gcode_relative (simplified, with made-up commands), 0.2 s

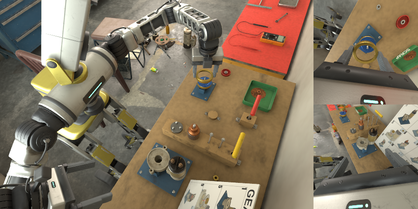R 313 -243 217, 47 67 -58, 88 -40 25, 110. L 415 306 110, 0 0 -100, 92 40 -1, 69. Base. Camera 559 -258 731, -34 46 -82, 88 46 -11

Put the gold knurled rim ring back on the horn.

T2 G91 G1 X2.2 Y6.4 Z-19.8 A-0.1 B-0.3 C2.4 S59.2
